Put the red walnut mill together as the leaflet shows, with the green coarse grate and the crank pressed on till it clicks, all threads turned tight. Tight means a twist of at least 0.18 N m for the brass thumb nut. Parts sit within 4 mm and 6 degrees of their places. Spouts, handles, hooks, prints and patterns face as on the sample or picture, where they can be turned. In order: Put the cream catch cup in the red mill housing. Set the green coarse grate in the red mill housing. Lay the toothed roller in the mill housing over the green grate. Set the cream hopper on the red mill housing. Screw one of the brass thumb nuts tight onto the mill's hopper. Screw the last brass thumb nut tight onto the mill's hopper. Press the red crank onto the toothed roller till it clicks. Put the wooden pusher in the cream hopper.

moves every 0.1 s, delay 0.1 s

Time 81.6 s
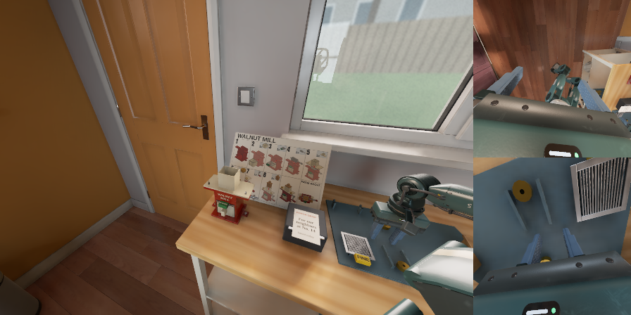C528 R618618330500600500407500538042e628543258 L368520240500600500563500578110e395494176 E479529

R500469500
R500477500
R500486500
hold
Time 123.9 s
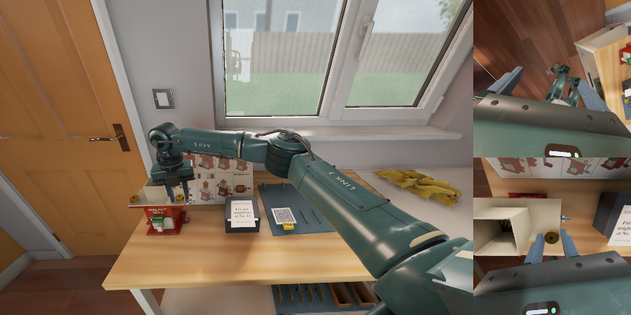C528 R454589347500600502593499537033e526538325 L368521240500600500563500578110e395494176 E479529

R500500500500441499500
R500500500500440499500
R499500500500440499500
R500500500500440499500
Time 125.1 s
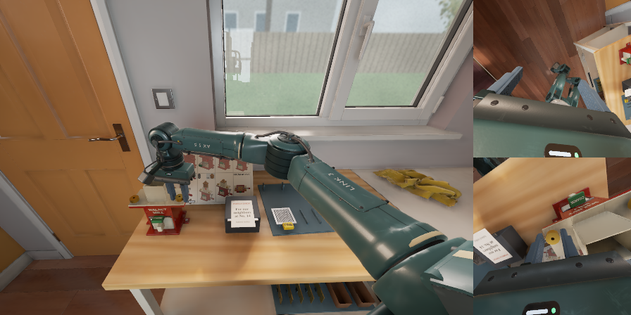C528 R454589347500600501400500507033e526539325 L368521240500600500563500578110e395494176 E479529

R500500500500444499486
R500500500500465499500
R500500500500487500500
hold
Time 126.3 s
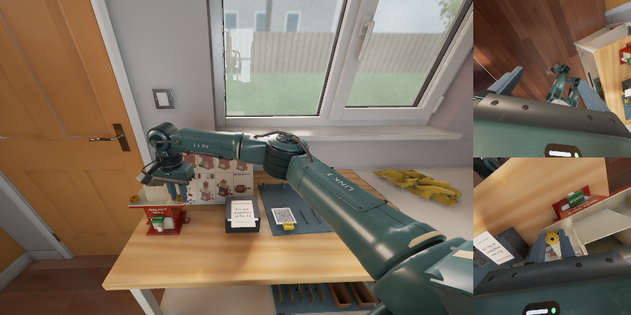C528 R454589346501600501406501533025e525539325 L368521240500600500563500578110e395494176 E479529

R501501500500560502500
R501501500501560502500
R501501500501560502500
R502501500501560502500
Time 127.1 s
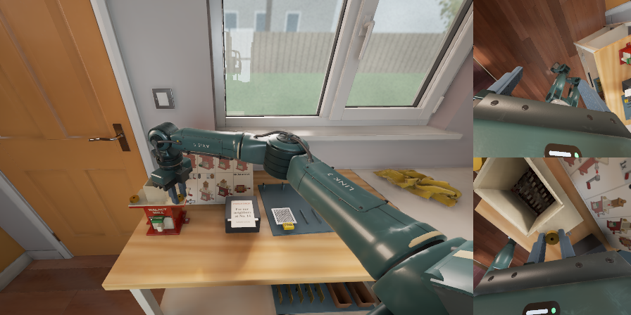C528 R454589347500600502553499585025e526539325 L368521240500600500563500578110e395494176 E479529

R501501498500561501500
R501501498500560501500
R501501498499560502500
R501501498499560502500
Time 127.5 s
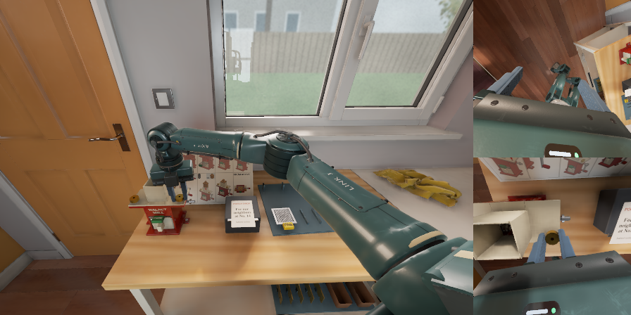C528 R454589347501600502599499510025e525538325 L368521240500600500563500578110e395494176 E479529

R501500498500560502500
R500500498500560502500
R500500498500560503500
R500500498501559503500
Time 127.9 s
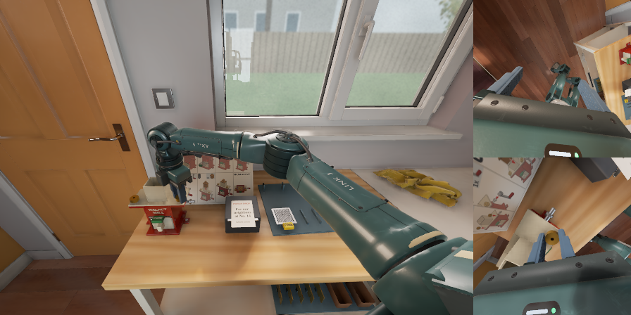C529 R454589347502600501570500428025e525538325 L368521240500600500563500578110e395494176 E479529

R500500499501555502500
R500500499501534501500
R500500499501513501500
hold
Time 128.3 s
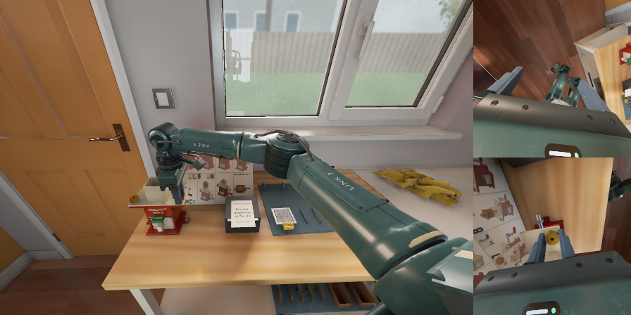C528 R454589347501600501504501400025e526538325 L368521240500600500563500578110e395494176 E479529

hold
R500500499501499500510
R500500499501499500507
hold
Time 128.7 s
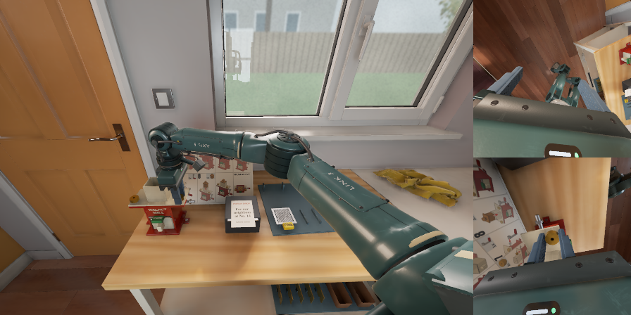C528 R454589347501600501501501400027e526538325 L368521240500600500563500578110e395494176 E479529

hold
R500500500500496500500
R500500500500477500500
R500500500500456500500
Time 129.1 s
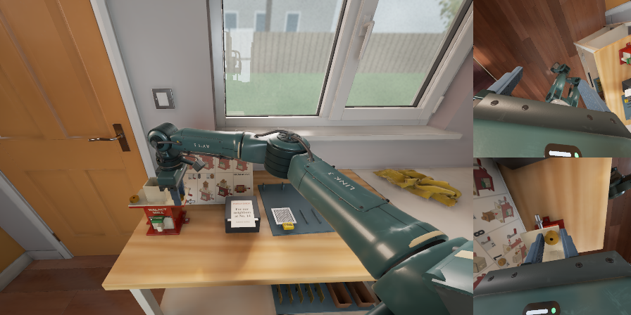C528 R454589346501600502504502400032e526538325 L368521240500600500563500578110e395494176 E479529

R500500500500446499500
R500500500500445499500
R499500500500444499500
R500500500500444499500
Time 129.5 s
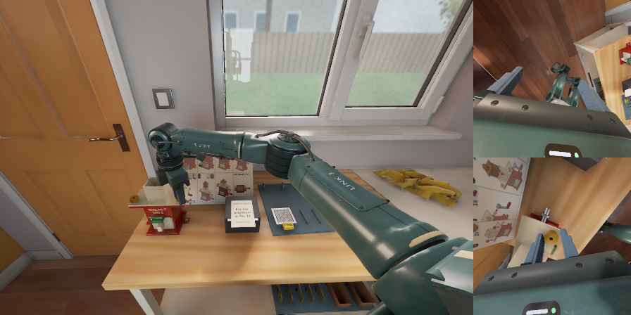C528 R454589346500600502569501428032e526538325 L368521240500600500563500578110e395494176 E479529

R500500500500444499500
R500500500500444499500
R500500500501445499500
R500500500501445499500
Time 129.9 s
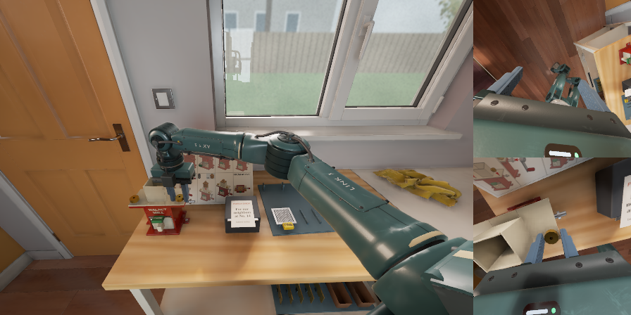C528 R454589346500600501600500504032e526539325 L368521240500600500563500578110e395494176 E479529

R500500501500444499500
R500500501500445499500
R500500500500445499500
R500500500500445499500
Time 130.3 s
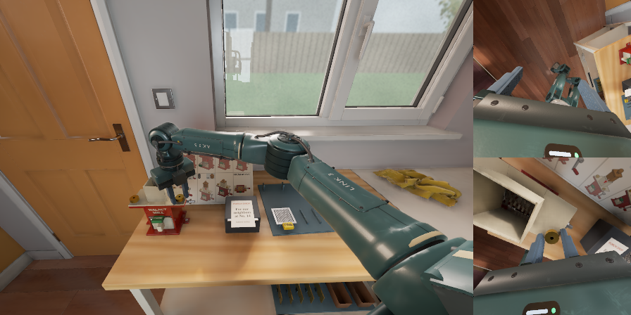C528 R454589347500600502564499577032e526539325 L368521240500600500563500578110e395494176 E479529

R500500500500445499500
R500500500501444499500
R500500500501445499500
R500500500500445499500
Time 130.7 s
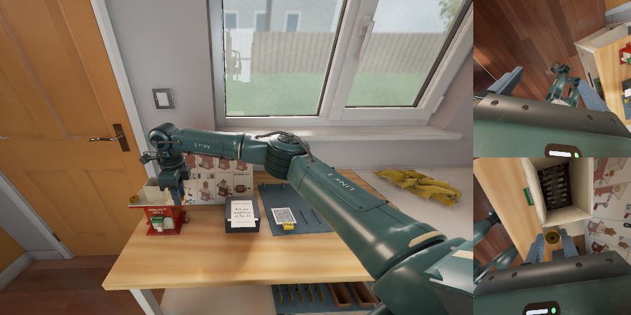C528 R454589347500600502487498599032e526539325 L368521240500600500563500578110e395494176 E479529

R500500500500445499500
R500500500500444499500
R500500500500444498500
R500500500500445498500
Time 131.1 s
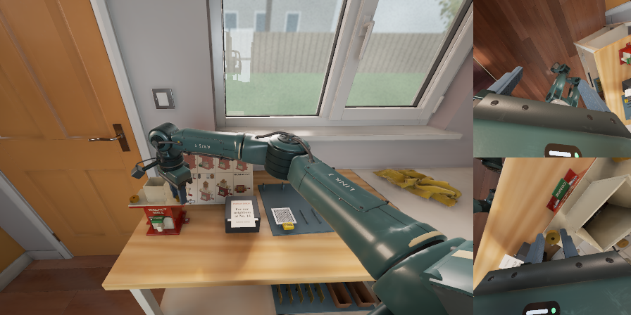C528 R454589347500600502418499557032e526539326 L368521240500600500563500578110e395494176 E479529

R500500500500444499500
R500500500500444499500
R500500500500444499500
R500500500500445499500
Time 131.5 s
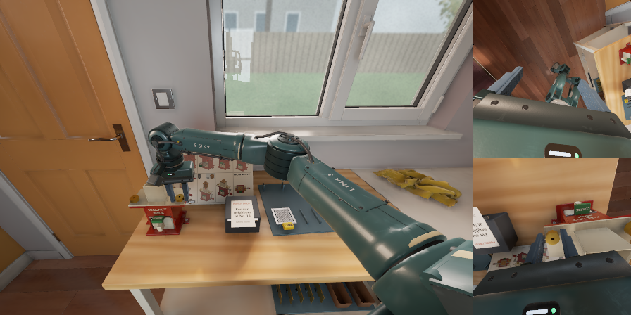C528 R454589347500600502403501477032e526539325 L368521240500600500563500578110e395494176 E479529

R500500500500445499500
R500500500500449499500
R500500500500467499500
hold
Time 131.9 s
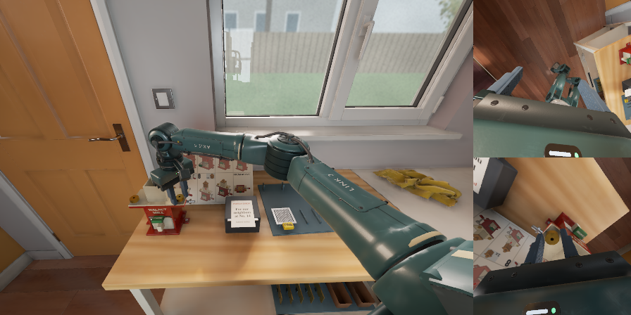C528 R454589347500600502450501414032e526539325 L368521240500600500563500578110e395494176 E479529

hold
R500500500500500500486
hold
hold
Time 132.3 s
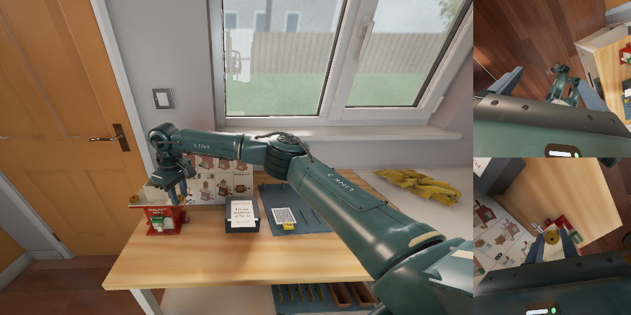C528 R454590347500600502459502409028e526539325 L368521240500600500563500578110e395494176 E479529

hold
R500500500500504500500
R500500500500523501494
R500500500500544501500
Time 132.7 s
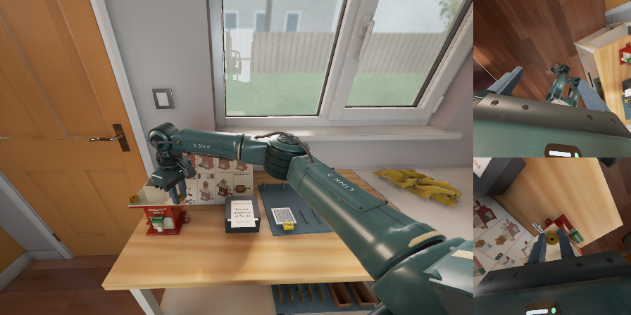C528 R454590347500600502458502409024e526539325 L368521240500600500563500578110e395494176 E479529

R500500500500554501500
R500500500500556501500
R500500500500555502500
R500500500500556502500
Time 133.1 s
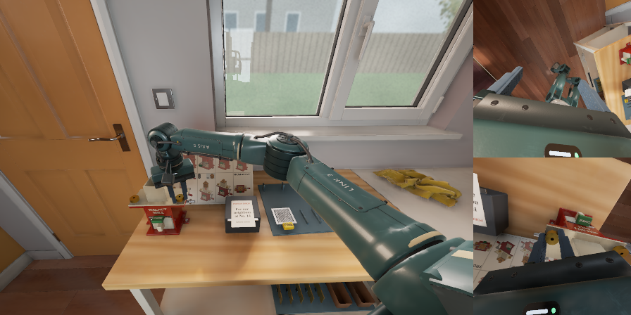C528 R454590347501600502408501462024e526539325 L368521240500600500563500578110e395494176 E479529

R500500500500556502500
R501500500500556502500
R501500500500556502500
R501500500500556502500
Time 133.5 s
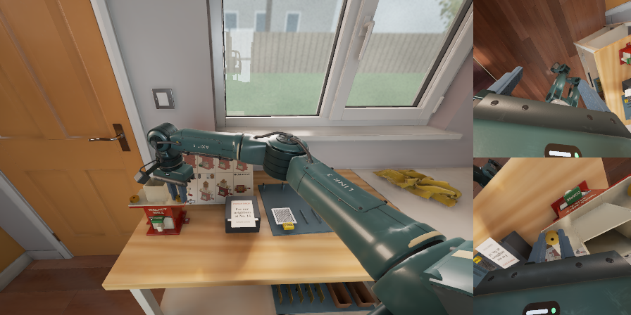C528 R454590346501600502409500542024e526539325 L368521240500600500563500578110e395494176 E479529

R501500500500556502500
R501500500500555502500
R502500500501555502500
R502500500501555502500
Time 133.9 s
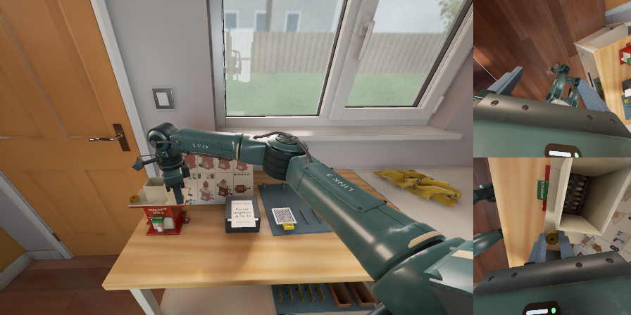C528 R454590347501600501462499592024e525539325 L368521240500600500563500578110e395494176 E479529

R502499499501555501500
R502499499501556501500
R502499499501556501500
R502499499500555501500
